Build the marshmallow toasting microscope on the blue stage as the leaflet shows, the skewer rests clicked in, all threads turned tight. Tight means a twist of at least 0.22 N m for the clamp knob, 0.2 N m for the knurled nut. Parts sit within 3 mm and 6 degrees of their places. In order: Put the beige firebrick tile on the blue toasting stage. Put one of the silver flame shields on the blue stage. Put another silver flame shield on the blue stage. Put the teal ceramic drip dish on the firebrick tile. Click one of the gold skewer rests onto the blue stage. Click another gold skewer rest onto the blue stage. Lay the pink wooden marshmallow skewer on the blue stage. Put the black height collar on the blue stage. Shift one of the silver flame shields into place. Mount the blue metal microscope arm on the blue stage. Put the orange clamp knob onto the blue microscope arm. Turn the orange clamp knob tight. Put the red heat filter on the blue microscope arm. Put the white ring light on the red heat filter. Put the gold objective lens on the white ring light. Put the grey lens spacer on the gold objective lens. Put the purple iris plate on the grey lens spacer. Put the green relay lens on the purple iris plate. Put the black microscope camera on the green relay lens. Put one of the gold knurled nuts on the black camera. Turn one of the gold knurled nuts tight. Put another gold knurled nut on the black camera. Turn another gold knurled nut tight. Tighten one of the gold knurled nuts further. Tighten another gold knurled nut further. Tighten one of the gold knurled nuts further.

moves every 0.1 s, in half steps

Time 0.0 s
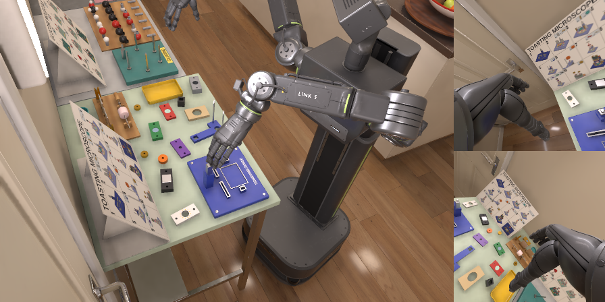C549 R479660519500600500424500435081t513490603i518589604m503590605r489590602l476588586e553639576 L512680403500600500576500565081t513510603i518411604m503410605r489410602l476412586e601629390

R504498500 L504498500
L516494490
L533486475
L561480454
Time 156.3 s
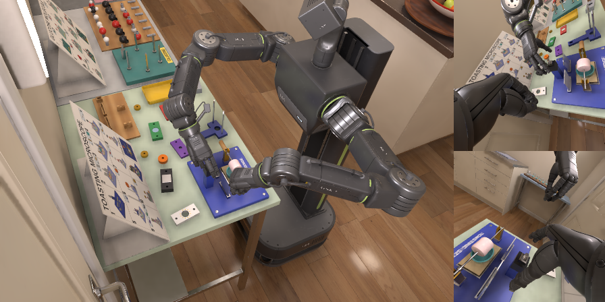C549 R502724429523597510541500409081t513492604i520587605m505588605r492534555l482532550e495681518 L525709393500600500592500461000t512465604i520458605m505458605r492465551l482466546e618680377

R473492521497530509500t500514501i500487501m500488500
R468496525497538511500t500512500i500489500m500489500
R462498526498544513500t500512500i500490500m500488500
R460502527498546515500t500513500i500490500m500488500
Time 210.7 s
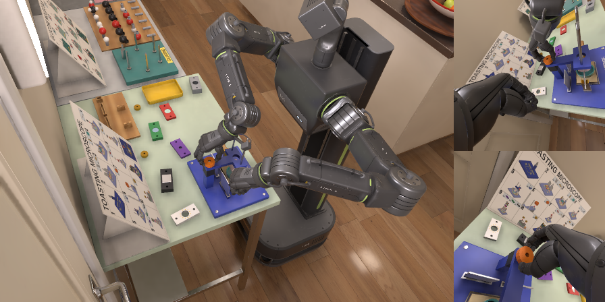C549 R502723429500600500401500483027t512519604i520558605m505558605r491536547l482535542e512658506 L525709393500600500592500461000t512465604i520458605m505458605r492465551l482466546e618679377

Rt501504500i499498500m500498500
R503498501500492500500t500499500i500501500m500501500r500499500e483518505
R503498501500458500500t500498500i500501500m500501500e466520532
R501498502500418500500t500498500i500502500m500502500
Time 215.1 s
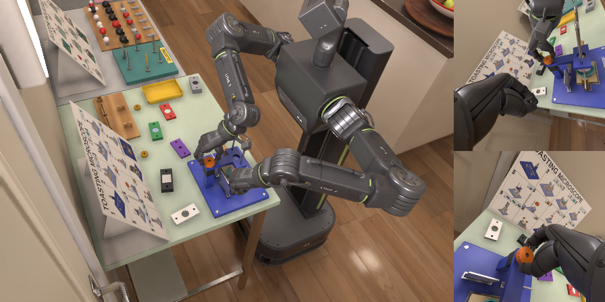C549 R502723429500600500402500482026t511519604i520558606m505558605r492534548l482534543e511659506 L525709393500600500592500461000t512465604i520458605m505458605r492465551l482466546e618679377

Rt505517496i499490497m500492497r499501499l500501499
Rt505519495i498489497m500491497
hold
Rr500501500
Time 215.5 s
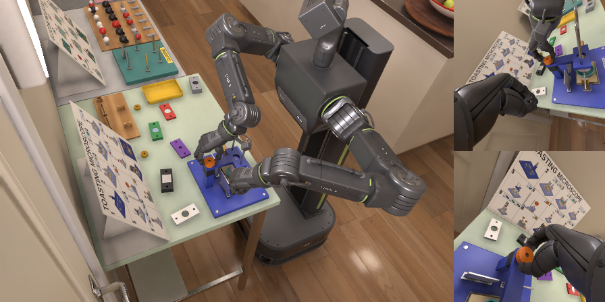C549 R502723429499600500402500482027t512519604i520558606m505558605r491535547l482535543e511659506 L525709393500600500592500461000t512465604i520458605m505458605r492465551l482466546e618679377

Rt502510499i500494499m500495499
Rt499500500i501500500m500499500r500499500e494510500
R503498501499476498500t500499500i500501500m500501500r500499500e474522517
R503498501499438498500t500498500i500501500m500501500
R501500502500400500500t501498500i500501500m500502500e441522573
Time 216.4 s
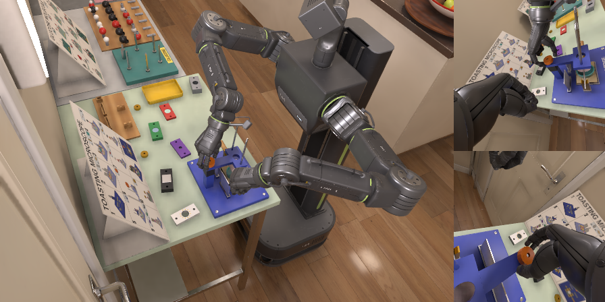C549 R503723429500600502452502412040t512513605i520565605m505565605r492534551l482533545e499666521 L525709393500600500592500461000t512465604i520458605m505458605r492465551l482466546e618679377

R497498503496364499500m500501500l501500505
R497498503496364499500i499500500r500500502
R496498501496364499500
R498498501497364497500r500500502e495590456
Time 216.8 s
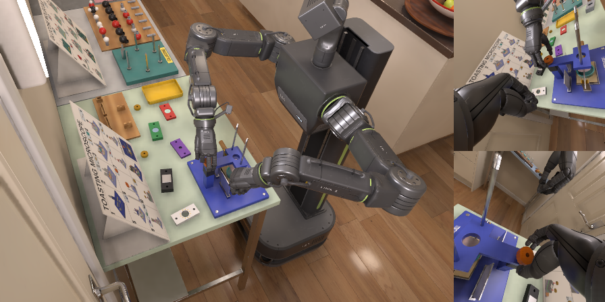C549 R502723429499600502523502403040t513513604i520566605m505566605r492533553l482533549e493680526 L525709393500600500592500461000t512465604i520458605m505458605r492465551l482466546e618679377

R501498502499362496500r500500502e514560431
R503498503497384497500e522528428
R505498503495422497500
R503498503
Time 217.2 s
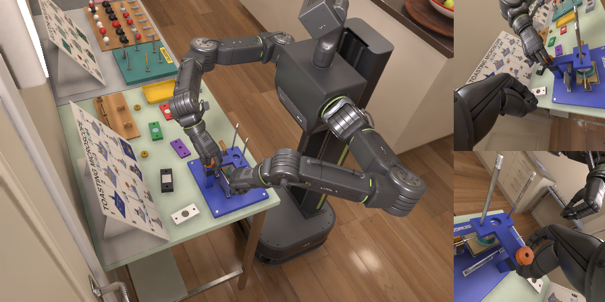C549 R503723429500600500573500432040t513513604i520566605m505566605r492533555l482533549e494687516 L525709393500600500592500461000t512465604i520458605m505458605r492465551l482466546e618679377

hold
Rr500500501
hold
hold
Rt500505500i500495500m500495500
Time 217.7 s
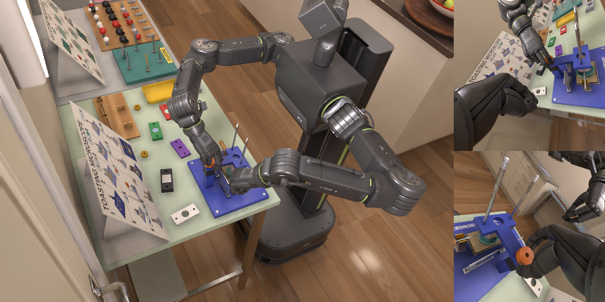C549 R503723429500600500575500434040t513513604i520566605m505566605r492533556l482533549e495687515 L525709393500600500592500461000t512465604i520458605m505458605r492465551l482466546e618679377

R501498502500502500500
Rt500505500m500495500
Rt500504500i500496500m500495500
R503500503500502500500t500504500i500496500m500495500
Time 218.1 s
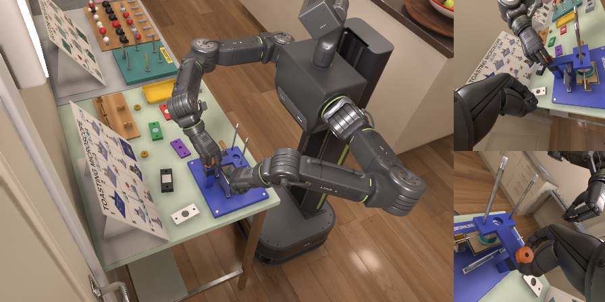C549 R502723429500600500575500434030t513517605i520560605m505559605r492533556l482533549e495687515 L525709393500600500592500461000t512465604i520458605m505458605r492465551l482466546e618679377

R503500503500510500500t500500499i500501500m500499500
R501500504501544502500t500507499i500498500m500498499r500501499e489480533
R501500504501584502500t501515497i500495499m500495498r500500498l500500498
R501498504500614500500t502519495i499492498m500493497r500500497e491428566
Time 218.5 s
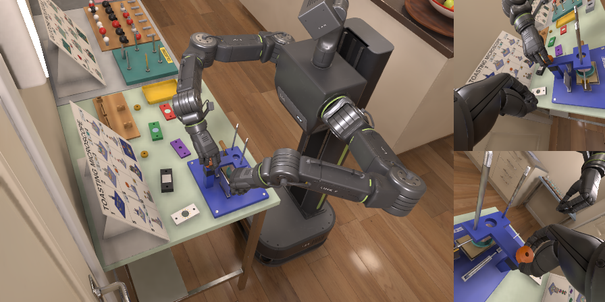C549 R502723429499600501554502416027t511519604i520559605m505559605r492534554l482533548e494685519 L525709393500600500592500461000t512465604i520458605m505458605r492465551l482466546e618679377

R503496503497628499500m500492497l500500498
R503496503496632499500t504518495i499491498m499491497r500500498l500500498
R505496503496632499500r500500498e552368500
R505496503496634499500t505518495r500500498l500500498
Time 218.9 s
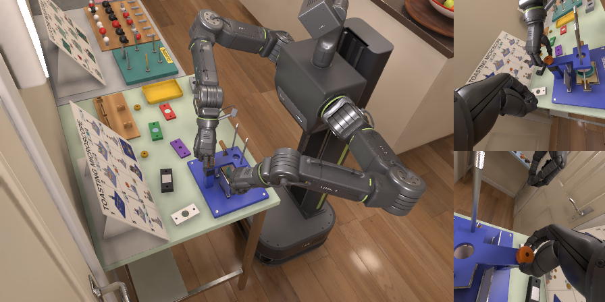C549 R502723429500600502486502401026t510520604i520559605m505558605r492533551l482533546e496668526 L525709393500600500592500461000t512465604i520458605m505458605r492465551l482466546e618679377

R503496503496634501500r500500498
R503496501496636501500
R503496501497636503500t506517496r500500498l500501498e567462420
R503496501499636504500e543510415
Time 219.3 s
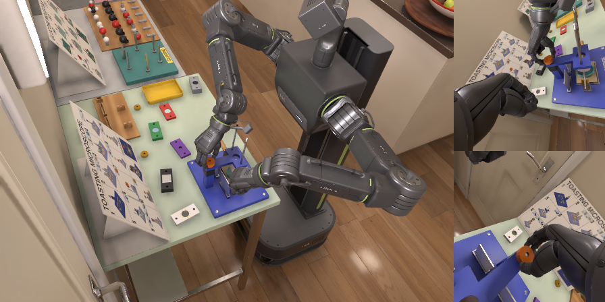C549 R502723429501600500423501436026t511520604i520559605m505558605r492533549l482534544e508653517 L525709393500600500592500461000t512465604i520458605m505458605r492465551l482466546e618679377

R502496499499630504500e517550415
R503496501499596504500t506518495r500501499l500501499
hold
R503496501501524502500
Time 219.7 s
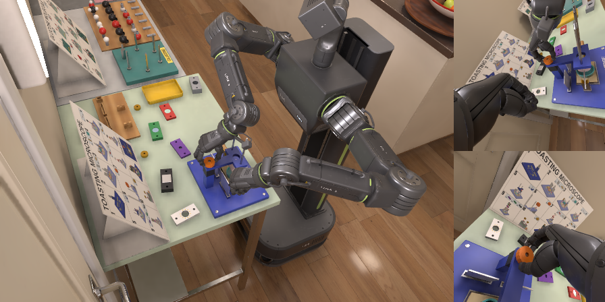C549 R502723429500600500402500480026t511519604i520559605m504558605r492534548l482535543e510659507 L525709393500600500592500461000t512465604i520458605m505458605r492465551l482466546e618679377

hold
Ri498491498r499501499
hold
Rt504514497i499493498m500494498r500501500
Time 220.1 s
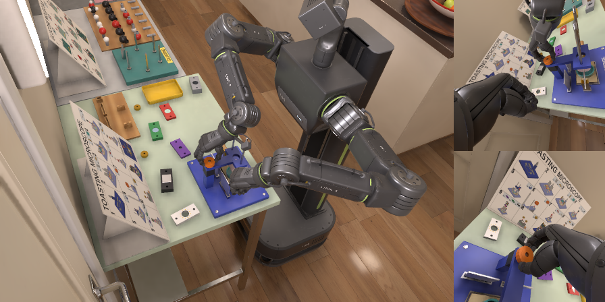C549 R502723429500600500402500483026t512519604i519559605m504558605r491535547l482535543e511659506 L525709393500600500592500461000t512465604i520458605m505458605r492465551l482466546e618679377

Rt501505499i500497499m500498499r501500500
R502498499500492500500t500499500i501500500m500501500r501499501e490512503
R502498499500456500500t500499500i501501500m500501500e477506528
R503498501500416500500t500499500i500502500m500502500e463500557
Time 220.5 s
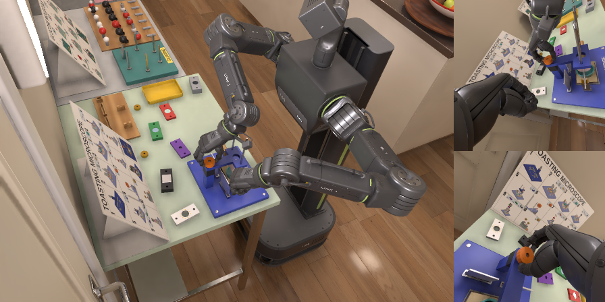C549 R503723429500600500404500472030t511517604i520560605m504560605r492534548l482535543e510660507 L525709393500600500592500461000t512465604i520458605m505458605r492465551l482466546e618679377

R501498504500386500500t501498500i500503500m500502500
R502498506500372500500t500495500i500505500m500505500r500500501l500499501e441524585
R501498504500366500500t501495500r499500503l500500502
R499498504497364499500t501497500m501503500r499499503l500499503
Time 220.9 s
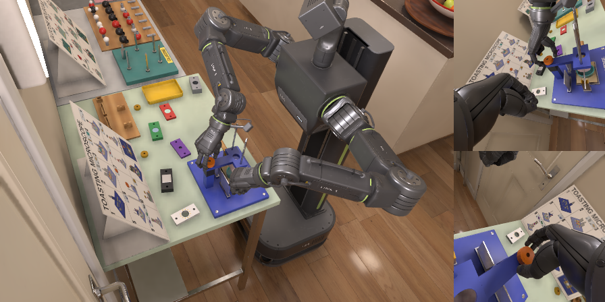C549 R503723429500600502444501417039t512513604i520565605m504565605r492534550l482535544e501662520 L525709393500600500592500461000t512465604i520458605m505458605r492465551l482466546e618679377

R499498503497364499500r499500505
R499498503497364499500m501501500r500500504l501498504
R496496501497364499500e469594501
R498498501497362499500t500501500r500500502l500499503
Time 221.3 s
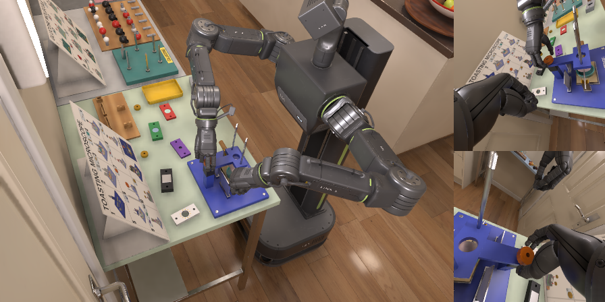C549 R503723429499600502514503401041t513512604i520565605m506566605r492534554l482533549e494676526 L525709393500600500592500461000t512465604i520458605m505458605r492465551l482466546e618679377

R499498503497362497500
R503498501496368495500l500500501e516564424
R503498503496404495500
R505498503497444497500
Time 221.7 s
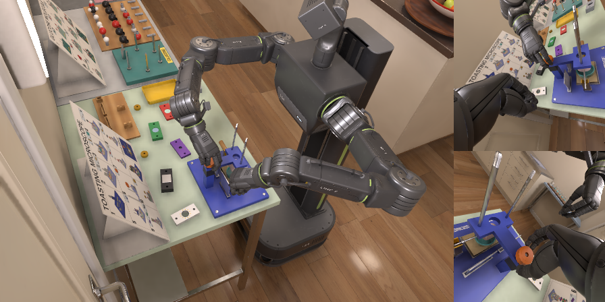C549 R502723429500600501571501430040t513513604i520565605m506566605r492534555l482533550e494687517 L525709393500600500592500461000t512465604i520458605m505458605r492465551l482466546e618679377

R503498503497476499500
hold
R501498504
hold
Rt500503500i500497500m500497500
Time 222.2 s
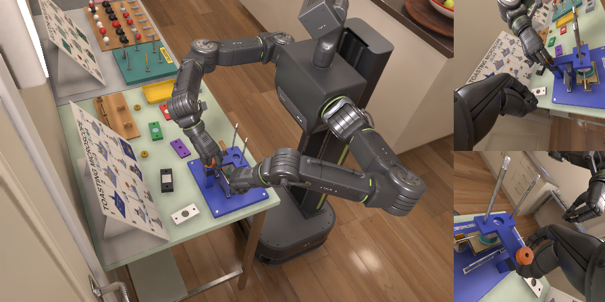C549 R503723429500600500575500434040t513513604i520565605m506566605r492534555l482533550e495687515 L525709393500600500592500461000t512465604i520458605m505458605r492465551l482466546e618679377

Rt500505500i500495500m500495500
R501498504500502500500m500495500e502488499
Rt500504500i500495500m500495500e502484499
Rt500499500i500495500m500495500
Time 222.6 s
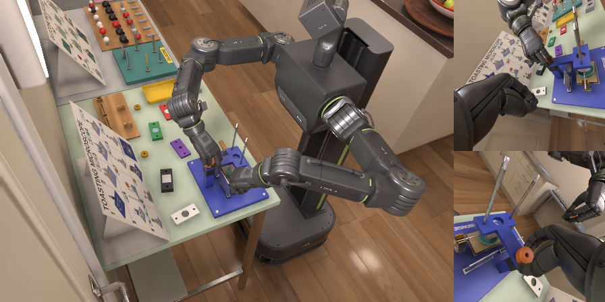C549 R503723429500600500575500434030t513517605i520560605m506560605r492534555l482533550e495686515 L525709393500600500592500461000t512465604i520458605m505458605r492465551l482466546e618679377

R501500502500502500500i500495500m500495500
R501500502501510502500t500504499i499499499m500499499
R499500504501544502500t501512498i499496499m500496498r500501498l500500499
R499500504501582502500t501518496i499493498m499493497r500500497l501500498
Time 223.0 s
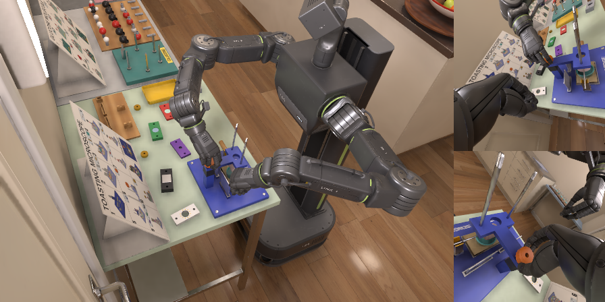C549 R503723429499600501566501425028t512518604i520559605m506558605r492534554l482533549e495685517 L525709393500600500592500461000t512465604i520458605m505458605r492465551l482466546e618679377

R501498504498614501500t502518496i499491498m499492497
R503498503497628499500i498489497m500491497r500500498l501501498e510400553
R503498503496632499500r500500498l501500498
R503498503496634499500i498490498r500500498l500500498
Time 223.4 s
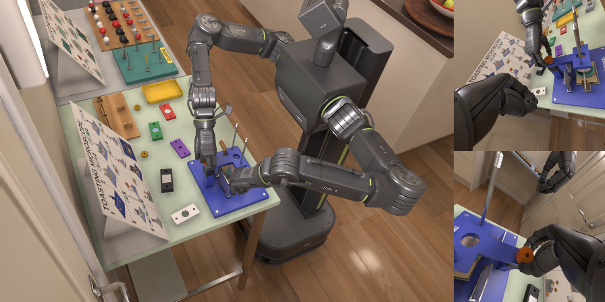C549 R502723429499600502504502400027t512519604i520558605m506558605r492534552l483533547e495671525 L525709393500600500592500461000t512465604i520458605m505458605r492465551l482466546e618679377

R503498503496634499500r500500498l500500498
R501498504498636501500e571412453
R501498504498636501500r500500498l500501498
R501498504497636503500e556476424
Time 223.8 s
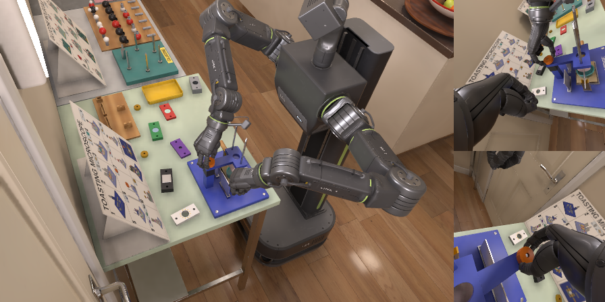C549 R503723429501600501436502423027t511519604i520558605m506558605r492534549l482534544e506655520 L525709393500600500592500461000t512465604i520458605m505458605r492465551l482466546e618679377

R501498504497636505500e537514417
R503498501499630504500t505517496r500501499l500501499e516550416
R503498503499596504500
R503498503501556502500e502538460
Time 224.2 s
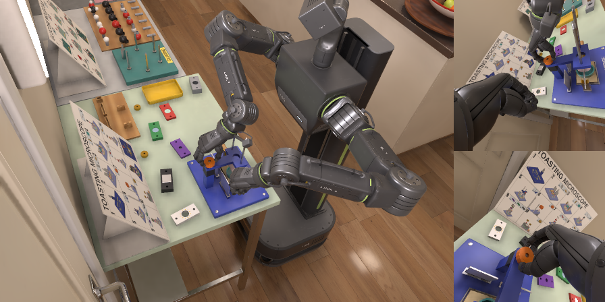C549 R502723429500600500403500476027t512519604i520558605m506558605r492534548l482535543e510658508 L525709393500600500592500461000t512465604i520458605m505458605r492465551l482466546e618679377

hold
Rr500501499
hold
hold
Rt503513497i499492498m499494498
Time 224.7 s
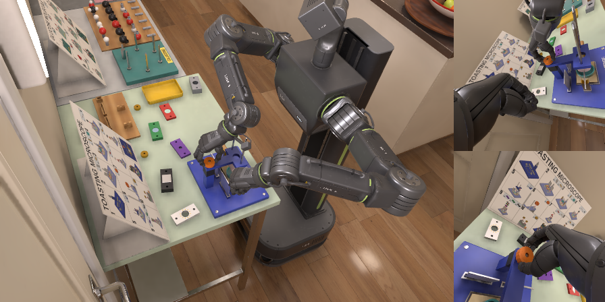C549 R502723429500600500402500482027t512519604i520558605m506558605r492535547l482535543e510660506 L525709393500600500592500461000t512465604i520458605m505458605r492465551l482466546e618679377

R503498501500492500500t501504499i500497499m500498499
R503498501500458500500t500499500i500501500m500501500
R501498502500418500500t500498500i500501500e465496557
R501498504500386500500t500498500i500502500m501501500
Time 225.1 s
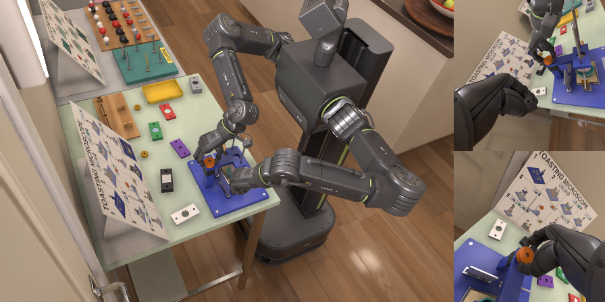C549 R503723429500600501406500465030t512517604i521560605m505560605r492535547l482535543e508660510 L525709393500600500592500461000t512465604i520458605m505458605r492465551l482466546e618679377

R501498504500372500500t500498500i500503500m501502500e443520585
R502498506498366501500t500495500i500506500m500505500r500499501l500500501
R501498504497364499500t500496500m500506500l501498502
R499498503497364499500t500498500i499503500m499503500r500499505l500498504
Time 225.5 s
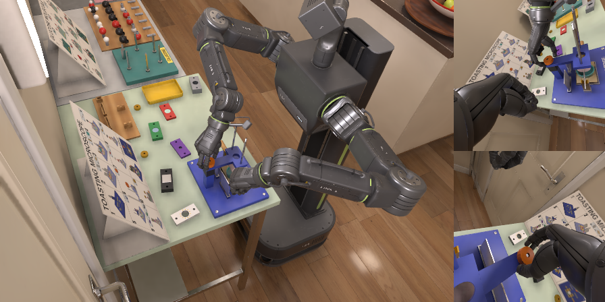C549 R503723429500600502452501412039t512513604i521565605m506565605r492535548l482534544e499665522 L525709393500600500592500461000t512465604i520458605m505458605r492465551l482466546e618679377

R499498503497364499500l500499503
R496498501497364499500
R497498503497364497500r500500502l500500501e482600476
R499498503497362497500l500500501e501580449
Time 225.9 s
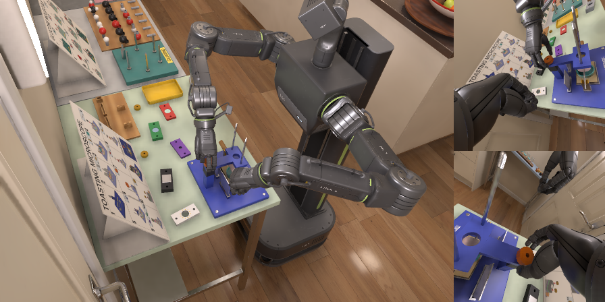C549 R503723429499600502523503403040t512513604i520566605m505566605r492534553l482533547e493680525 L525709393500600500592500461000t512465604i520458605m505458605r492465551l482466546e618679377

R501498502496368495500r500500502l500500501e519554425
R504498501495402497500l500500501
Rr500500502l501500502
R503498503497476499500
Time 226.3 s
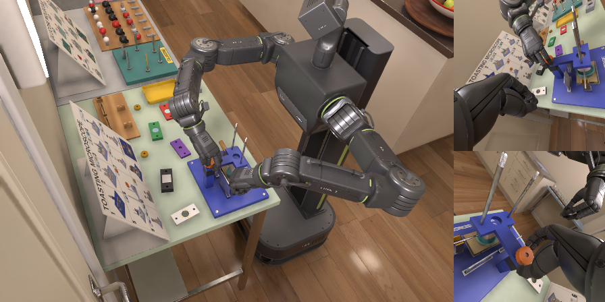C549 R503723429500600500573500432040t512513604i520566605m505566605r492534555l482533549e495687516 L525709393500600500592500461000t512465604i520458605m505458605r492465551l482466546e618679377

hold
hold
hold
Rt501503500i500497500m500497500e502494499
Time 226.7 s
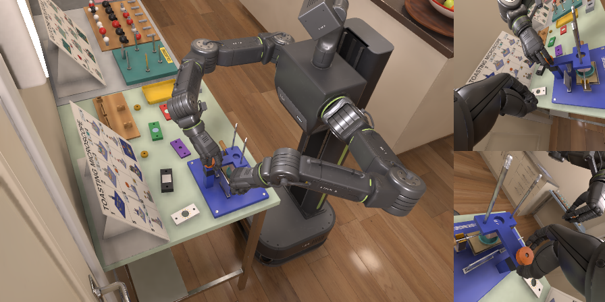C549 R503723429500600500575500434040t512513604i520566605m505566605r492534556l483533550e495688515 L525709393500600500592500461000t512465604i520458605m505458605r492465551l482466546e618679377

R501498504500502500500t501505500i500495500m500495500
R501498504t500505500i500495500m500495500e502484499
R501498504500504500500t500504500i500495500m500495500e502484499
Rt500501500i500495500m500495500
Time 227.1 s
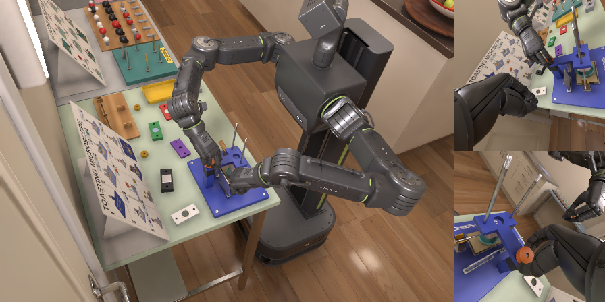C549 R503723429500600500575500433030t513517605i520560606m505560605r492534556l483533550e495685515 L525709393500600500592500461000t512465604i520458605m505458605r492465551l482466546e618679377

R501498502500510500500t500499500i500494500m500498500
R501500502501542502500t500506499i500497499m500498499r500500499
R499500504501582502500t501514497i499495498m500496498r500500497l500500498
R501498504498614501500t502518496i499494498m500494498
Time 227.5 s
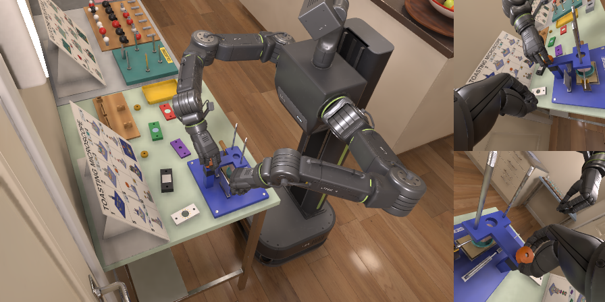C549 R502723429499600501555502416027t511519604i520559605m505558605r492534554l482533549e494683519 L525709393500600500592500461000t512465604i520458605m505458605r492465551l482466546e618679377

R501498504498628501500t503514497m500495498l500500498
R503496503496632499500t503514497i499491498m500494498r500500498l500500498
R505496503496634499500t503516496i498490498m500493498r500500498e563360495
R503498503496634499500r500500498l501500498e575376470
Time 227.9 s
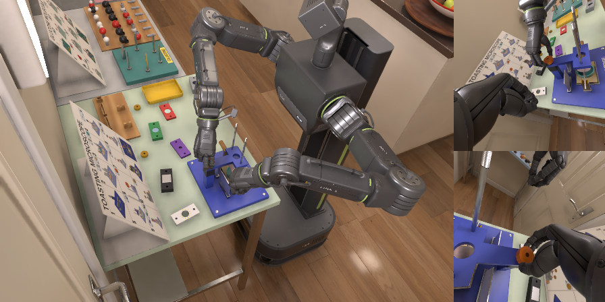C549 R502723429500600502486501401027t510519604i520559605m505558605r492534551l482533546e498666525 L525709393500600500592500461000t512465604i520458605m505458605r492465551l482466546e618679377

R503498503496634501500t505517496r500500498e571410453
R501496504496636501500r500500498l500501498
R501496502497636503500e562470422
R503496501499636503500t506516496r499501498e541510416
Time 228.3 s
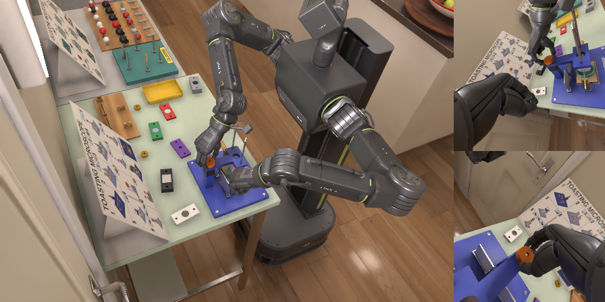C549 R502723429501600500423501436027t511519604i520559606m505558605r492534549l482534544e508653517 L525709393500600500592500461000t512465604i520458605m505458605r492465551l482466546e618679377

R503496501499630504500e517548415
R503498501499596504500l500501499
hold
R503498501501524502500
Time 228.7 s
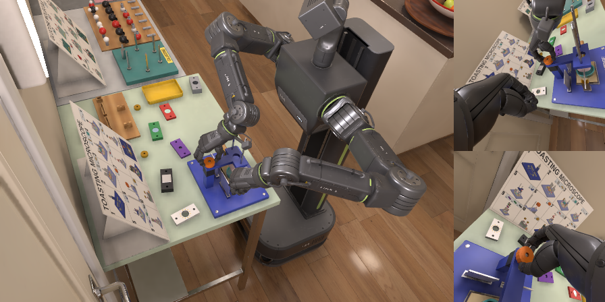C549 R502723429500600500402500480027t512519604i519559605m505558605r491535548l482535543e511659507 L525709393500600500592500461000t512465604i520458605m505458605r492465551l482466546e618679377

Rr500501499
hold
hold
Rt504513497i499493498m500495498
R503498501500492500500t501504499i500498499m500498499e490512503
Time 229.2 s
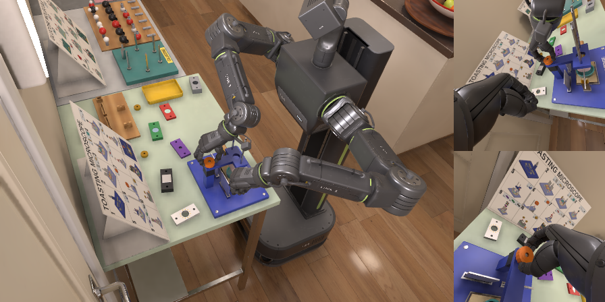C549 R502723429500600500402500483027t512519604i519559606m505558605r491535547l482535543e511659506 L525709393500600500592500461000t512465604i520458605m505458605r492465551l482466546e618679377

R503498501500456500500t500499500i500501500m500501500e472512530
R503498501500416500500t500499500i500501500m500501500e455510558
R503498501500386500500t500498500i500501500m500502500
R501498504500372500500t500498500i500502500m500502500
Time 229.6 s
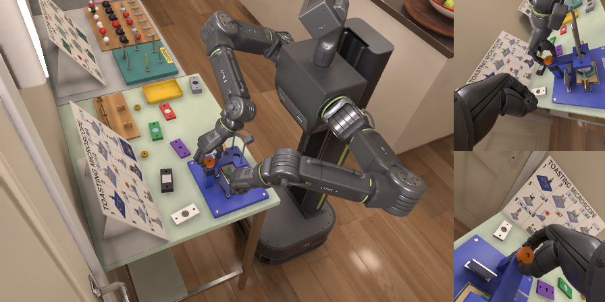C549 R503723429500600500413500450031t512517604i520560605m505560605r491535547l482535543e505661513 L525709393500600500592500461000t512465604i520458605m505458605r492465551l482466546e618679377

R501498504500366500500t500495500i500506500m500505500r500499501l500500501e440546582
R499498504500364500500t500496500i500505500l500499503
R499498504497364499500t501498500i500503500r500499505
R499496503497364499500l501498503
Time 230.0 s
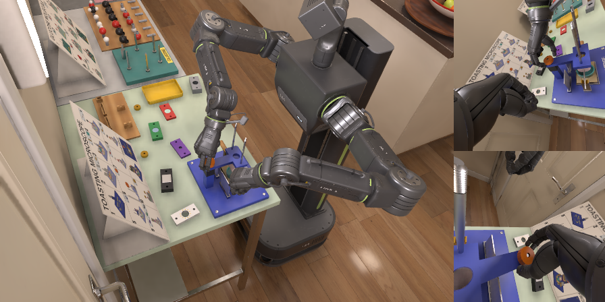C549 R503723429500600502469502405040t512513604i520566605m505565605r492534549l482534545e496669524 L525709393500600500592500461000t512465604i520458605m505458605r492465551l482466546e618679377

R498496501497364499500l501499503
R498498501497362499500r500500502l501499502
R499498503497362497500r500500502e500588448
R501500504496368495500l500500502e517554428
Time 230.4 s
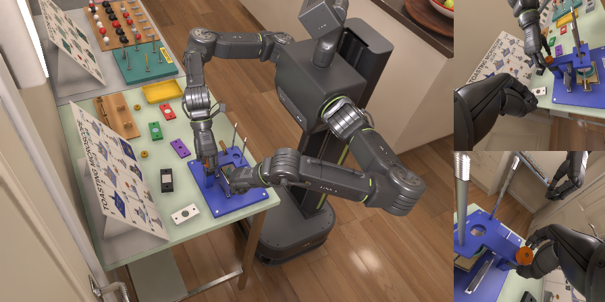C549 R502723429498600502541503409040t513513604i520566605m505565605r492534553l482533548e493684522 L525709393500600500592500461000t512465604i520458605m505458605r492465551l482466546e618679377

R503498503496402495500r500500502
hold
R503498503497476499500
hold
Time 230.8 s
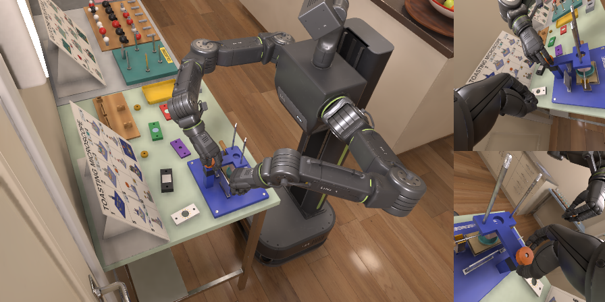C549 R503723429500600500575500434040t513513604i520566605m505565605r492534555l482533550e495688515 L525709393500600500592500461000t512465604i520458605m505458605r492465551l482466546e618679377

R501498504
hold
Rt500503500i500497500m500497500
Rt500505500i500495500m500495500e502492499
R501498502500502500500i500495500m500495500
